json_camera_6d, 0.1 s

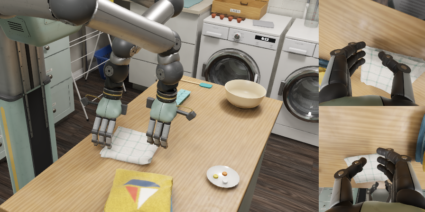R 5 102 1083, -10 85 52, -35 45 -82, 24, tips 0 -21 145, 23 19 146, 0 20 147, -23 19 147. L -176 112 1126, -18 95 25, 17 -22 96, 29, tips 0 24 145, 23 -23 146, 0 -23 146, -23 -23 146. Base. Camera 708, 6 -86 -50
{"right": {"position": [0.005, 0.102, 1.083], "rotation": [0.932, 0.263, -0.251, -0.349, 0.455, -0.819], "gripper": 0.024, "thumb": [0.000, -0.021, 0.145], "index": [0.023, 0.019, 0.146], "middle": [0.000, 0.020, 0.147], "ring": [-0.023, 0.019, 0.147]}, "left": {"position": [-0.176, 0.112, 1.126], "rotation": [-0.968, -0.218, 0.125, 0.173, -0.218, 0.960], "gripper": 0.029, "thumb": [0.000, 0.024, 0.145], "index": [0.023, -0.023, 0.146], "middle": [0.000, -0.023, 0.146], "ring": [-0.023, -0.023, 0.146]}, "base": [0.000, 0.000, 0.000]}

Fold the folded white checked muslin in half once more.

{"right": {"position": [0.005, 0.102, 1.083], "rotation": [0.932, 0.263, -0.251, -0.349, 0.455, -0.819], "gripper": 0.024, "thumb": [0.000, -0.022, 0.145], "index": [0.023, 0.019, 0.146], "middle": [0.000, 0.019, 0.147], "ring": [-0.023, 0.019, 0.146]}, "left": {"position": [-0.171, 0.106, 1.134], "rotation": [-0.957, -0.238, 0.168, 0.228, -0.252, 0.940], "gripper": 0.036, "thumb": [0.000, 0.028, 0.145], "index": [0.023, -0.026, 0.146], "middle": [0.000, -0.026, 0.146], "ring": [-0.023, -0.026, 0.146]}, "base": [0.000, 0.000, 0.000]}
